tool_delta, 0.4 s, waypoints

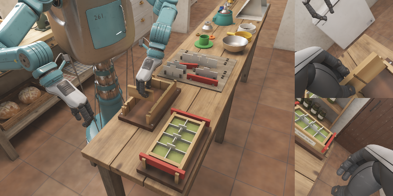R -228 477 494, 0 100 0, 79 0 -61, 22, tips 15 28 125, 24 66 126, 7 65 125. L -39 535 687, 0 100 1, 49 0 87, 8, tips 16 -33 125, 24 -56 126, 6 -55 126. Base. Camera 1479, -4 63 77, 100 6 0

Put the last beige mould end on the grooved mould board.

R500500500500500500501t500500500i500500500m500500500 L505484521501500499492t500490497i499504499m500505498 B500500500
